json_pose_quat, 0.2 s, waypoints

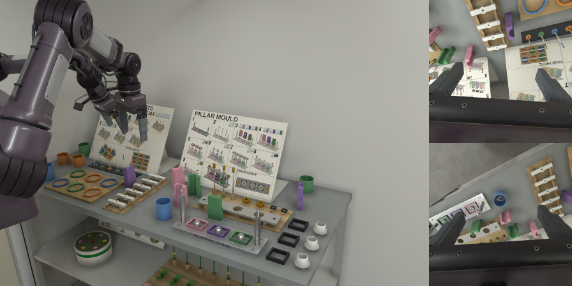R 472 84 331, 0 0 -100, 0 100 0, 110. L 529 334 274, 36 0 -93, 0 100 0, 110. Base. Camera -34 -942 729, 58 73 -37, 77 -63 -3
{"right": {"position": [0.472, 0.084, 0.331], "rotation": [0.001, 0.000, -1.000, 0.001], "gripper": 0.110}, "left": {"position": [0.529, 0.334, 0.274], "rotation": [0.183, 0.000, 0.983, 0.001], "gripper": 0.110}, "base": [0.000, 0.000, 0.000]}

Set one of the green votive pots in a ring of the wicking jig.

{"right": {"rotation": [0.001, 0.000, -1.000, 0.002]}, "left": {"position": [0.529, 0.335, 0.274]}, "base": [0.020, -0.035, 0.008]}
